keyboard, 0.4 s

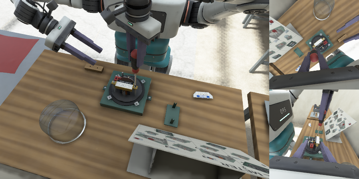R -145 479 467, 80 56 -21, -25 0 -97, 56. L 9 425 396, 0 100 0, -70 0 71, 29. Base. Camera 1586, 1 84 54, 100 -1 0

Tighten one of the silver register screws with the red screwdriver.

L> w1 e51 x10
